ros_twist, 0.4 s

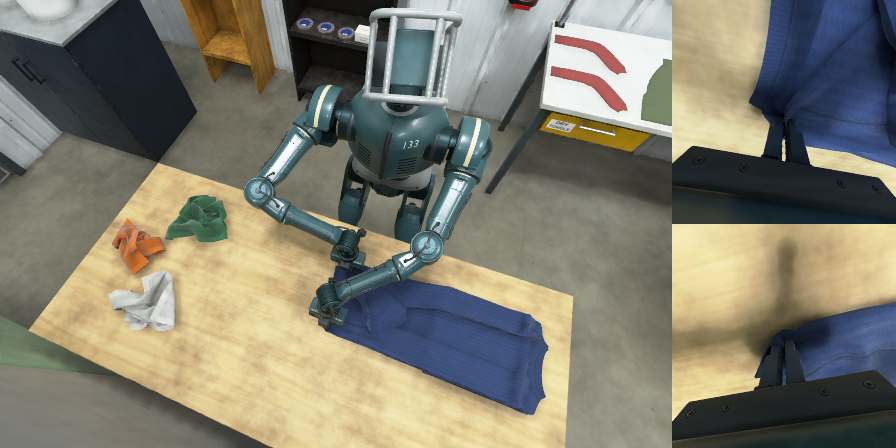R 365 -33 816, 0 1 -100, 1 100 1, 6. L 570 -33 817, 14 0 -99, 2 100 0, 6. Base. Camera 762 96 1936, -43 -18 -88, -34 94 -3

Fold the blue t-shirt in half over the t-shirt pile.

right_twist: {linear: {x: 0.000, y: 0.014, z: 0.063}, angular: {x: 0.00, y: 0.00, z: 0.00}}
right_gripper: {position: 0.000}
left_twist: {linear: {x: 0.001, y: 0.015, z: 0.065}, angular: {x: 0.00, y: 0.04, z: 0.00}}
left_gripper: {position: 0.007}
cmd_vel: {linear: {x: 0.000, y: 0.000}, angular: {z: 0.000}}
